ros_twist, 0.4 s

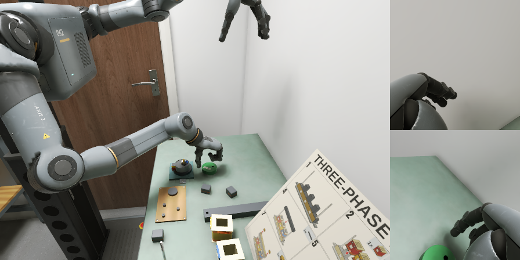R 533 -87 46, 1 1 -100, 97 23 1, 50, tips 17 1 124, 28 91 125, 6 44 75, -13 41 67. L 631 -109 485, 0 -1 -100, -100 0 0, 96, tips 17 13 122, 29 -106 123, 6 -107 125, -18 -107 121. Camera 450 -728 550, 4 87 -49, 100 -8 -6

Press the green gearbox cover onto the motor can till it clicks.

right_twist: {linear: {x: 0.001, y: -0.001, z: -0.061}, angular: {x: 0.02, y: 0.04, z: -0.04}}
right_gripper: {position: 0.050}
right_thumb: {thumb_x: 0.000, thumb_y: 0.000, thumb_z: 0.000}
right_index: {index_x: 0.000, index_y: 0.000, index_z: 0.000}
right_middle: {middle_x: 0.000, middle_y: 0.000, middle_z: 0.000}
right_ring: {ring_x: 0.000, ring_y: 0.000, ring_z: 0.000}
left_twist: {linear: {x: 0.000, y: 0.000, z: 0.000}, angular: {x: 0.00, y: 0.00, z: 0.00}}
left_gripper: {position: 0.096}
left_thumb: {thumb_x: 0.000, thumb_y: 0.000, thumb_z: 0.000}
left_index: {index_x: 0.000, index_y: 0.000, index_z: 0.000}
left_middle: {middle_x: 0.000, middle_y: 0.000, middle_z: 0.000}
left_ring: {ring_x: 0.000, ring_y: 0.000, ring_z: 0.000}
